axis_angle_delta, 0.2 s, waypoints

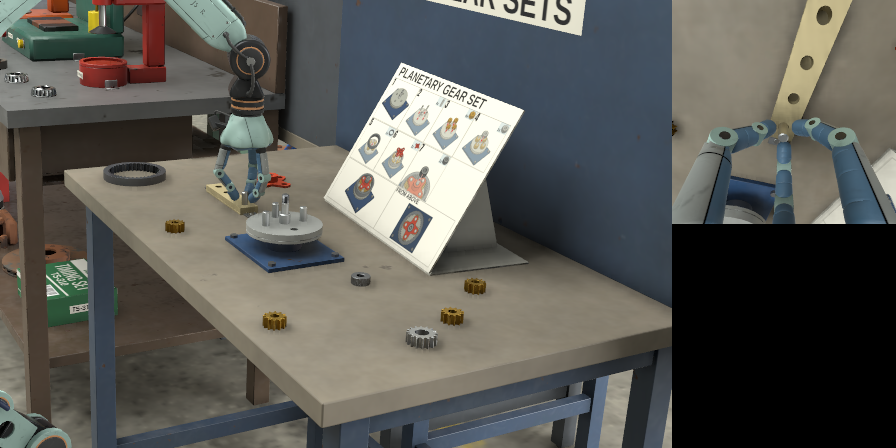R 424 -301 36, 0 0 -100, 86 -51 0, 22, tips 0 -19 146, 17 10 146, -16 10 147. Base. Camera -891 -1692 619, 71 63 -32, 67 -74 5

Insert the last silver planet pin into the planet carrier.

position: 0.0 0.0 -0.3; rotation: -0.13 -0.99 0.07 0.2; gripper: 2.2; thumb: 0.0 -0.1 0.0; index: 0.0 0.0 0.0; middle: 0.0 0.0 0.0
